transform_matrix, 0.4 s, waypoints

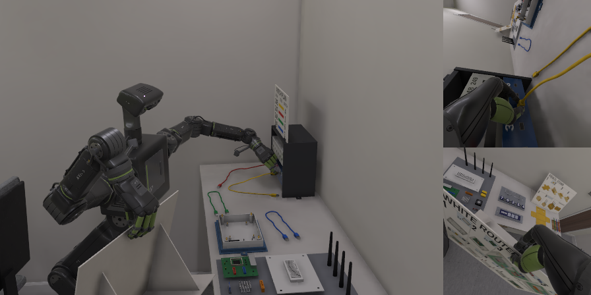R 317 -592 374, -27 1 -96, 96 0 -27, 0, tips 15 37 124, 20 49 125, 4 49 123, -12 46 121, -28 48 109. L 447 592 84, 61 10 -79, -37 91 -17, 0, tips 18 -39 123, 16 -61 125, 7 -45 62, -10 -43 55, -22 -42 51. Base. Camera 789 -1472 905, -27 91 -32, 96 28 -2
right matrix: 0.003 0.963 -0.269 0.317 1.000 0.000 0.009 -0.592 0.008 -0.269 -0.963 0.374; gripper: 0.000; thumb: 0.015 0.037 0.124; index: 0.020 0.049 0.125; middle: 0.004 0.049 0.123; ring: -0.012 0.046 0.121; little: -0.028 0.048 0.109
left matrix: -0.703 -0.369 0.608 0.447 -0.396 0.913 0.096 0.592 -0.591 -0.173 -0.788 0.084; gripper: 0.000; thumb: 0.018 -0.039 0.123; index: 0.016 -0.061 0.125; middle: 0.007 -0.045 0.062; ring: -0.010 -0.043 0.055; little: -0.022 -0.042 0.051
base: 0.000 0.000 0.000

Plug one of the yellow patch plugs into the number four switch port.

right matrix: 0.003 0.962 -0.272 0.319 1.000 -0.001 0.007 -0.591 0.006 -0.272 -0.962 0.375; thumb: 0.013 0.060 0.113; index: 0.019 0.033 0.117; middle: 0.004 0.046 0.122; ring: -0.011 0.042 0.119
left matrix: -0.696 -0.376 0.611 0.451 -0.401 0.910 0.103 0.595 -0.595 -0.173 -0.785 0.082; gripper: 0.001; thumb: 0.021 -0.073 0.104; index: 0.024 -0.022 0.102; middle: 0.007 -0.045 0.063; little: -0.021 -0.042 0.051
